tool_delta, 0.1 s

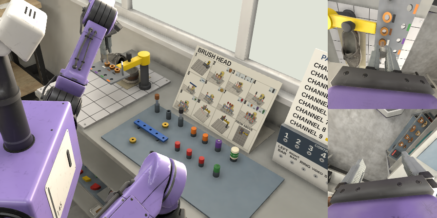R -5 668 403, 0 100 0, 3 0 100, 94. L -245 737 1365, 0 100 0, -74 0 -67, 18. Base. Camera 1001, 0 61 79, 100 0 0

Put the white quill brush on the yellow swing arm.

R500500500 L501501507500500500482 B500500500
